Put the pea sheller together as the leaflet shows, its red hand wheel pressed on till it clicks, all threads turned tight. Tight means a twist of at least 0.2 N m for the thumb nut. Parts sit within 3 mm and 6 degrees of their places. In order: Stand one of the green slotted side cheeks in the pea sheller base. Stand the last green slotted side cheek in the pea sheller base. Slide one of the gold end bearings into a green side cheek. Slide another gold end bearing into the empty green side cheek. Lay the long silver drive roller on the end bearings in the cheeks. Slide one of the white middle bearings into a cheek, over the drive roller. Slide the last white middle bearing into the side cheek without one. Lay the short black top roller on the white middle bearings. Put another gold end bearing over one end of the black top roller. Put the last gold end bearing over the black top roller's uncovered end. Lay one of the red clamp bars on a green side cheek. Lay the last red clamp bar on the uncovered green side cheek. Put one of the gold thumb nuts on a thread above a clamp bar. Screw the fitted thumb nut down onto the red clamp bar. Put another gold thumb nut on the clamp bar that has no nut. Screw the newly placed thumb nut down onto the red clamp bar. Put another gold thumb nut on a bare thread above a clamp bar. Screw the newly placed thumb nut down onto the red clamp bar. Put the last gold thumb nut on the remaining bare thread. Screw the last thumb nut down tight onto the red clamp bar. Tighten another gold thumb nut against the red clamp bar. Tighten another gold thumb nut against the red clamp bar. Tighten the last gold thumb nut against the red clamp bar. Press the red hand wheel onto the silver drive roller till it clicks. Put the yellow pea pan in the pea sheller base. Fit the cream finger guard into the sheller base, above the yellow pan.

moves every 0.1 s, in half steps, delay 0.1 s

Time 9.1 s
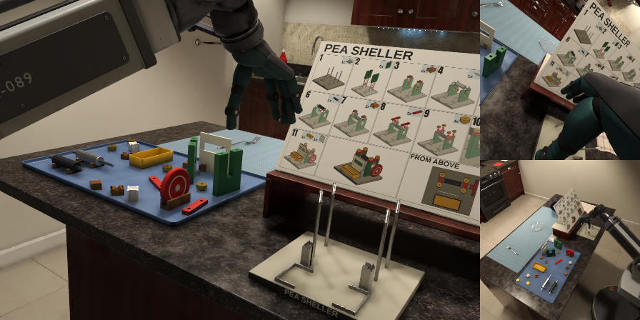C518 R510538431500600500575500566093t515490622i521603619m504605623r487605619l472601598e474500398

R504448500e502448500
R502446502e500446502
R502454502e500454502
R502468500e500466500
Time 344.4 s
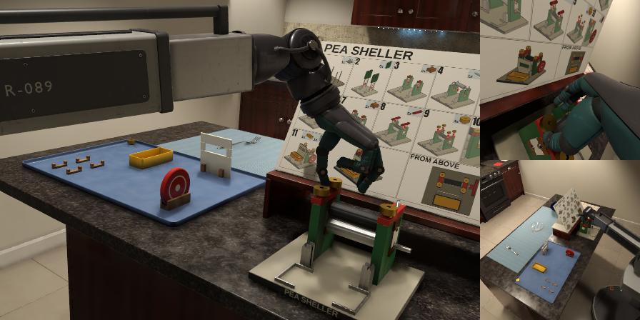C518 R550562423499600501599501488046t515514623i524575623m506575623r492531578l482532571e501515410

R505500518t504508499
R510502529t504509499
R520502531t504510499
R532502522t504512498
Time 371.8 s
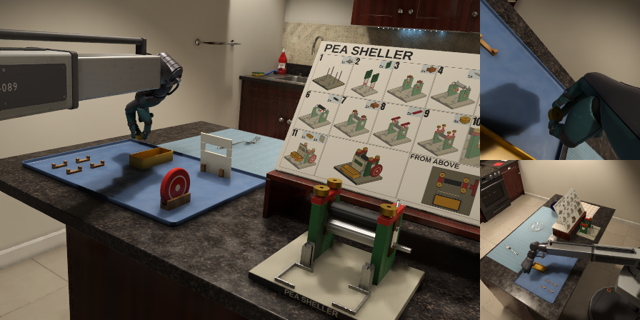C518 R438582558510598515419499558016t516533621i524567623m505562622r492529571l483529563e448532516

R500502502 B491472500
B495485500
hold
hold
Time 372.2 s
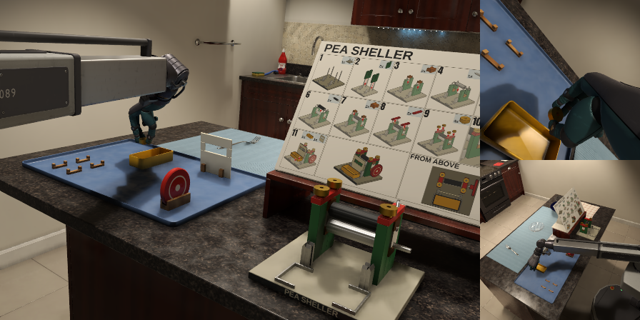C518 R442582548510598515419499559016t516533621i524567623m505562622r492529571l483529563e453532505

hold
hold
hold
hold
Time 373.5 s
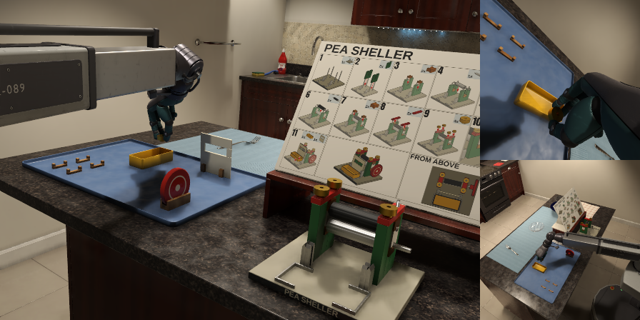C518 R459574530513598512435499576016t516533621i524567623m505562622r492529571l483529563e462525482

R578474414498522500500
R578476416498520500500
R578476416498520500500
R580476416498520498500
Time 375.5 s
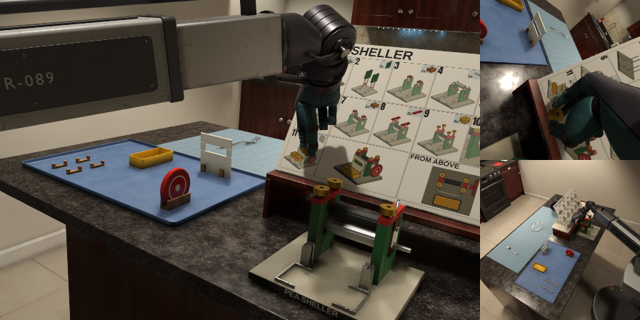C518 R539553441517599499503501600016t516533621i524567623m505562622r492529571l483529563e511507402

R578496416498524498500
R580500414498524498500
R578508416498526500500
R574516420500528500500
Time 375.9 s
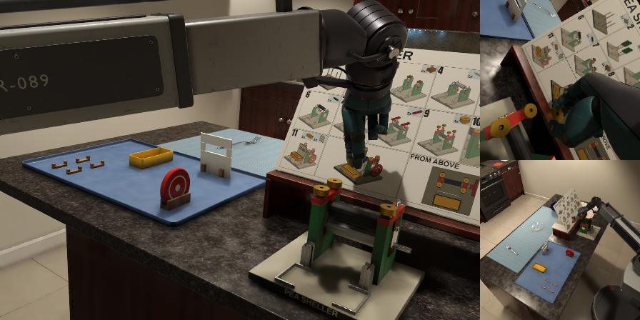C518 R555552422516599496519501598016t516533621i524567623m505562622r492529571l483529563e522506389

R556524442500524498500
R533528463498520498500
R515520485
hold
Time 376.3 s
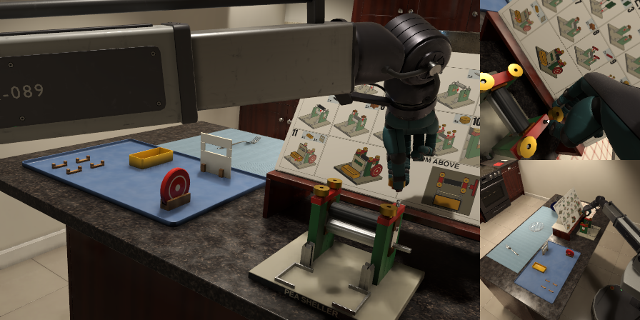C518 R567556409515599493536501593016t516533621i524567623m505562622r492529571l483529563e529510380

hold
R500500502
R500500502500502500500
R502502500504500502500
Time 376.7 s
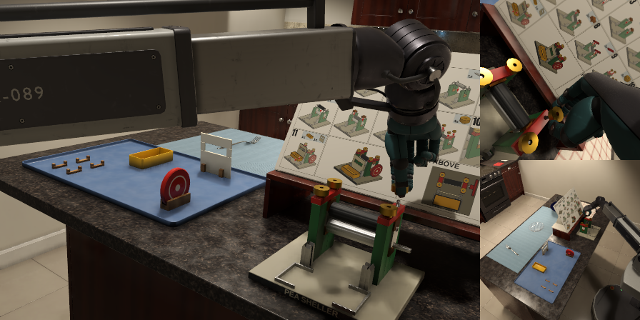C518 R567557409515599492537502593016t516533621i524567623m505562622r492529571l483529563e529510380

R502502500508500505500
R504502498510500505500
R504502498510500505500
R502506500
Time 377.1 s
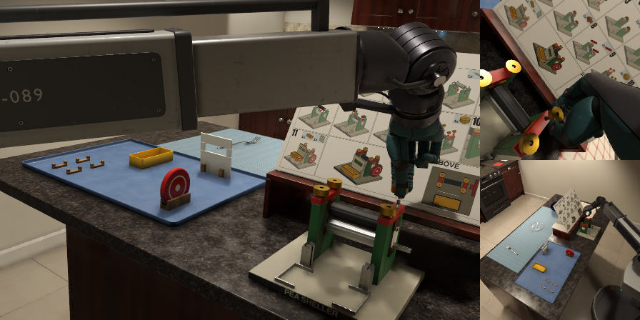C518 R567558409513599497538498593016t516533621i524567623m505562622r492529571l483529563e530511378

R500508502
R500506502
R500504500
R500506500
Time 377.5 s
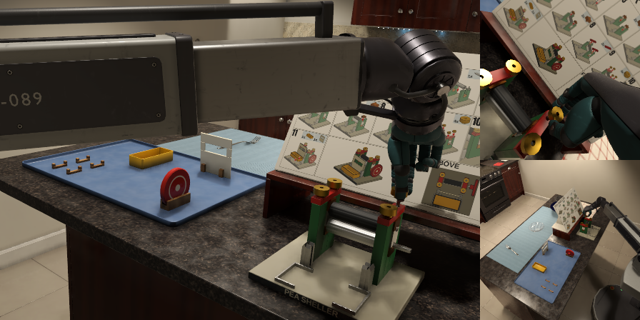C518 R567559409511599500538496593016t516533621i524567623m505562622r492529571l483529563e531513377

R502510500
R502512500
R500512500
hold
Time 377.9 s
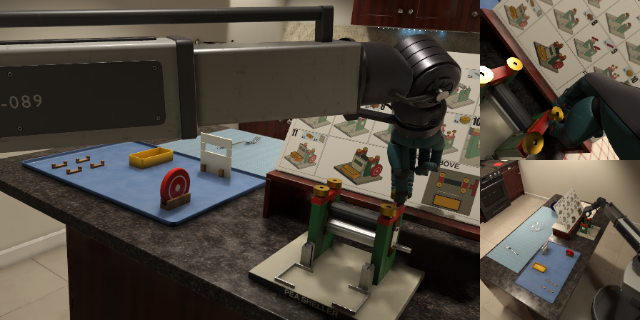C518 R568561408511599500538496593016t515533621i524567623m505562622r492529571l483529563e531514376

hold
hold
Rt501509497i500497499m500495498r500500499l500500501
Rt500499500i500499500m500499500r500500499l499500500
Ri500501500m500501500r499500500l501500500
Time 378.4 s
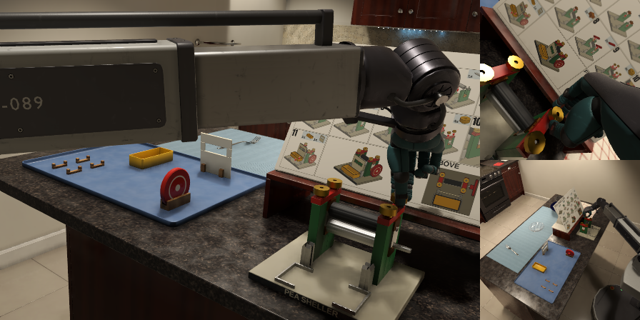C518 R568562408511599500538496593017t515533621i524567623m505562623r492529571l482529563e531515376

R500500502t500499500r500500501l501500500
Ri500501500m500501500r500500501l501500500
Rt500499500r501500500
Rt500495500i500505500m500505500
Rt500489500i500506499m500510499r500501503l500502504
Ri500506499m501512499
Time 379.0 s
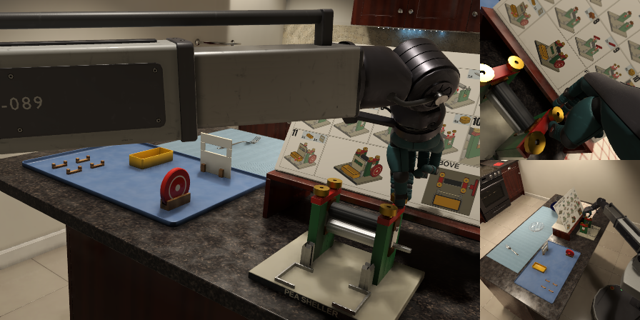C518 R567562409511599500538496593023t515530621i524570624m505566623r492529571l482529563e531515376

Rt500494501m501507500r499501503
Ri500501499m501502500r499501503l501501502
Rr500501503l501501502
R509500509501500508500m500499500l500501502
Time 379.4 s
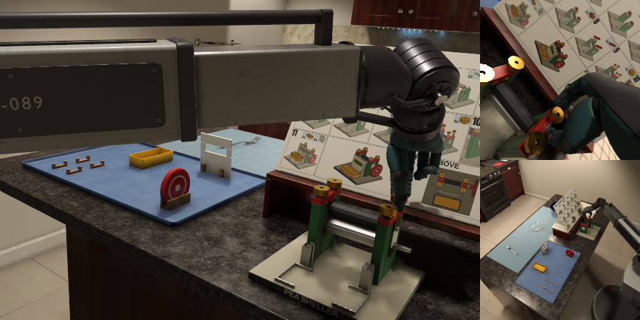C518 R567562409511599500538496593041t515520622i524575623m506576623r491531575l482530567e531515377

R522498524500500520500l500501502
R518496531500498522500l500501503
R496498524l500501502
R482500523500500504500t500504499
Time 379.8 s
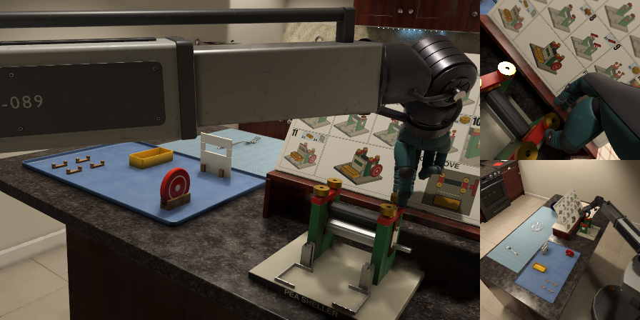C518 R570561412501600499537500593044t515516623i524575623m506575623r492531578l482532569e538514380

R482500531t502507499
R495500539t503510499
R509502539t502513498
R522502530t500514498
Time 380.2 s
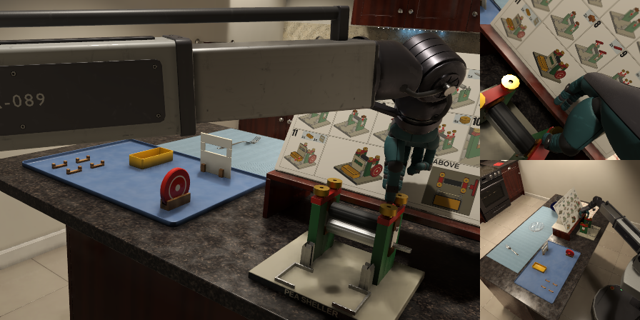C518 R567561417499600499537501593048t516512623i524575623m506575623r492531578l482532570e536513384

R533502515t498509498
R532500502t499499500
R527500486t499495501
R516500473
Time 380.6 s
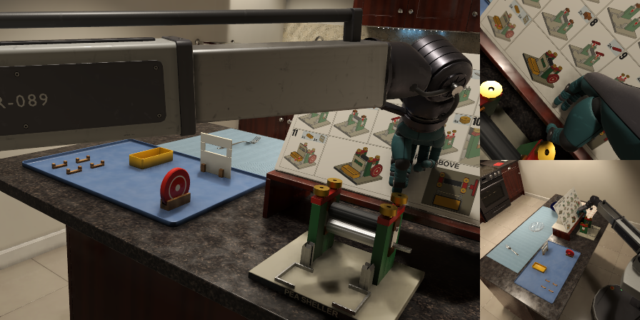C518 R572561421499600499537501593035t516525621i524575623m506575623r492531578l482532570e542513388

R503500466
R490500469
R478502472t500493501
R469502482t502490502
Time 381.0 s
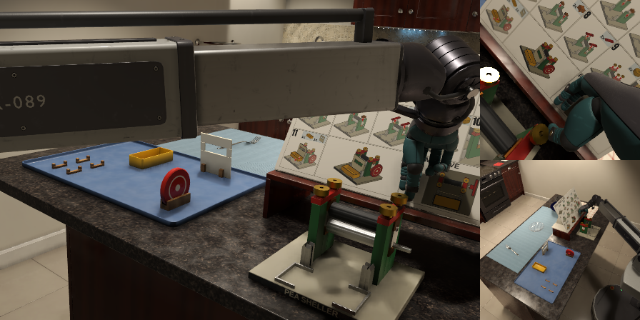C518 R574561416499600500537501593033t513528620i524575623m506575623r492531578l482532570e543513383

R464500497t505488502
R467500515t510489502
R476500530t513496501
R491502539t512502500
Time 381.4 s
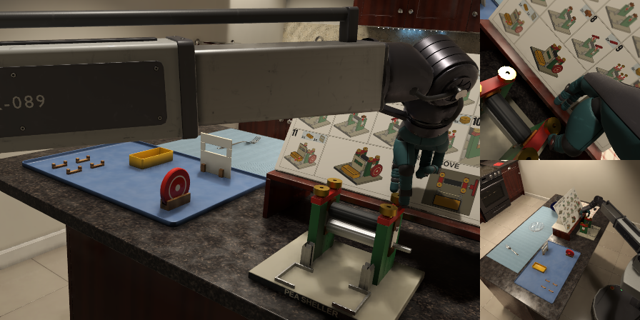C518 R568561414499600499537501593047t509513622i524575623m506575623r492531578l482532570e537514381

R509502541t507506499
R522502530t501506499
R531500516t496505500
R530500500t495504500
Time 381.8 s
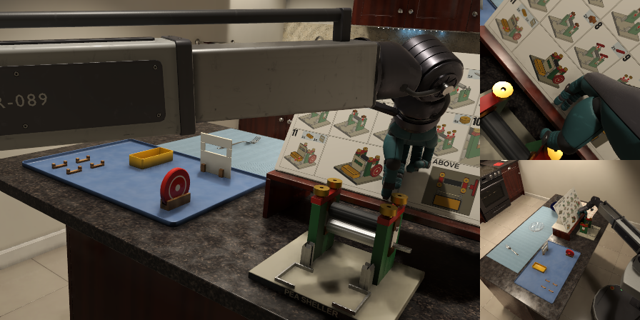C518 R569562421499600499537501593044t521516622i524575623m506575623r492531578l482532570e539514388

R527500486t495502500
R516500475
R505500465t497499500
R491502467t498497500
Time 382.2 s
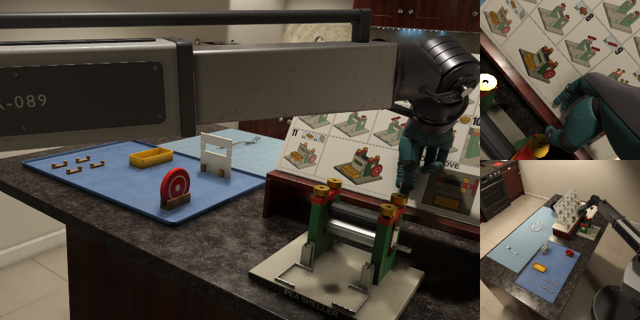C518 R574561419499600499537501593038t516522622i524575623m506575623r492531578l482532570e544514386

R478502472t499493501
R469502482t502490502
R464500497t505489502
R467500517t509492501
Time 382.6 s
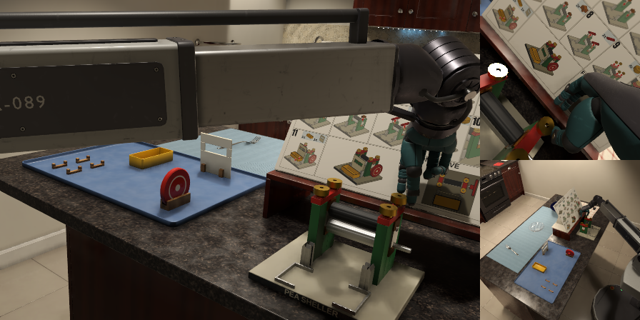C518 R571562413499600499537501593037t507523621i524575623m506575623r492531578l482532570e540514381

R476500532t511499501
R493500539t510504500
R509502539t506507499
R522502530t502507499
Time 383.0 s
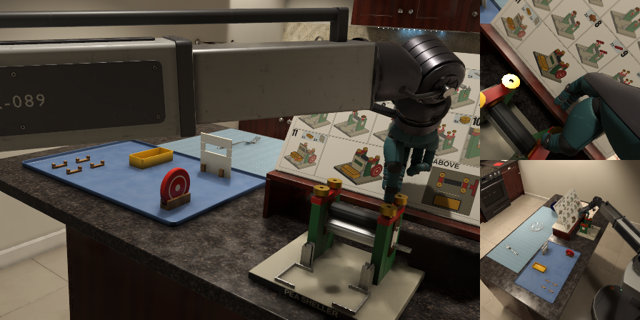C518 R567562417499600499537501593048t518513623i524575623m506575623r492531578l482532570e536514384

R531500516t499506499
R532500502t496503500
R527500486t496501500
R516500475t497500500
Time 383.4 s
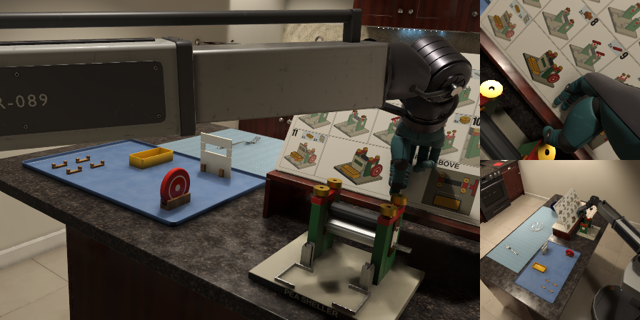C518 R572562421499600499537501593040t518520622i524575623m506575623r492531578l482532570e542514388

R503500466t497498500
R489502467
R478502470t499493501
R469500482t502489502
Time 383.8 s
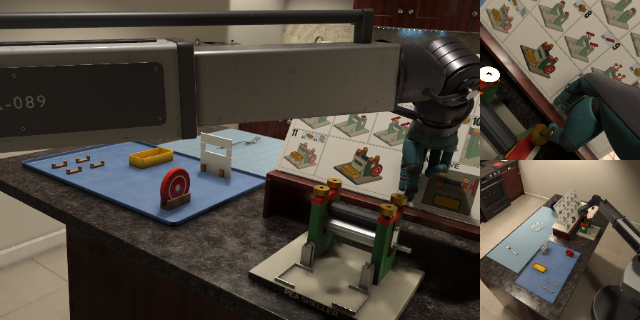C518 R574562416499600500537501593032t513528620i524575623m506575623r492531578l482532570e543514383

R464500499t505487503
R469500508t510490502
Rt512498501
Rt509503500
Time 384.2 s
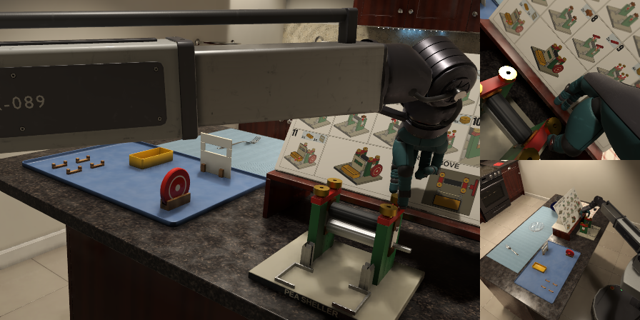C518 R568562413499600499537501593048t510513623i524575623m506575623r492531578l482532570e537514381

Rt503505500
Rt498506499
R499500508t497506499
R496500522t496506499
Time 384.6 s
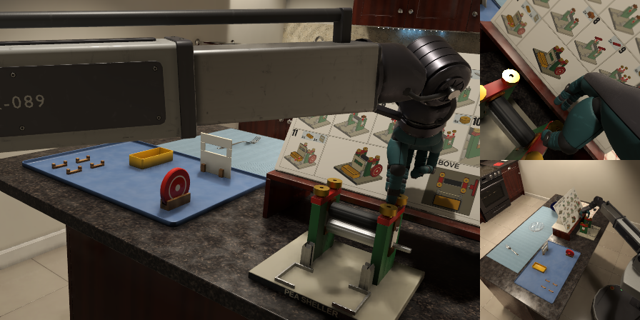C518 R567562414499600499537501593045t518515623i524575623m506575623r492531578l482532570e537514381

R499500534t497507499
R511502539t497509499
R525502532t497510499
R533502517t496508499
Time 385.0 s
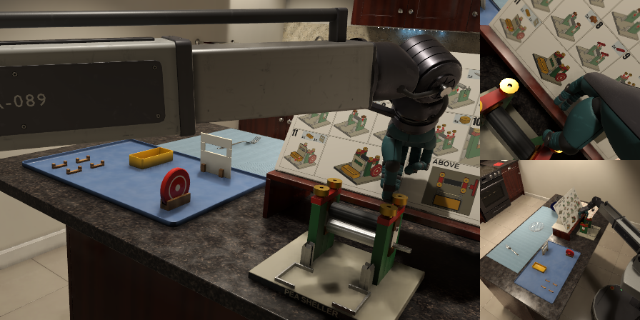C518 R567562419499600499537501593043t517517622i524575623m506575623r492531578l482532570e537514386

R532500502
R527500486t501498500
R516500473t502496500
R505500465
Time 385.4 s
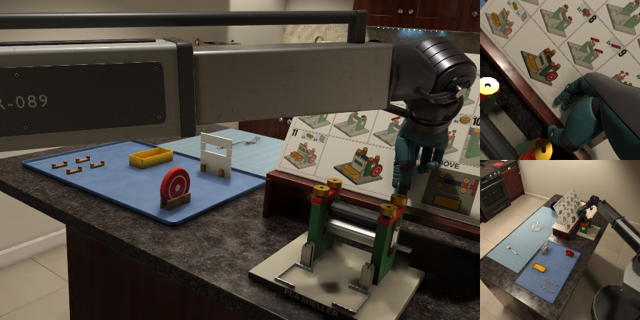C518 R573562420499600499537501593036t513524621i524575623m506575623r492531578l482532570e543514387

R492500469t501497501
R478500472t501493502
R469500482t502490502
R464500497t505488502
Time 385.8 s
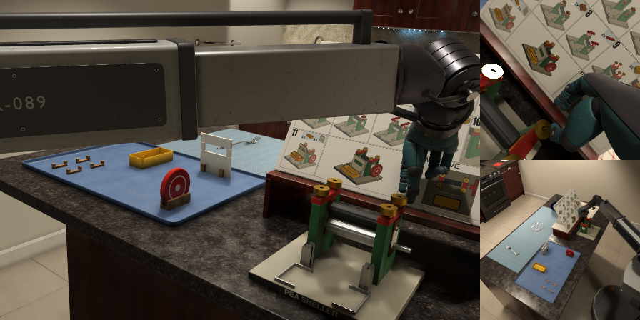C518 R573562414499600499537501593032t511528620i524575623m506575623r492531578l482532570e542514382

R465500517t510490502
R474500532t512497501
R493502539t511503500
R509502539t506506499
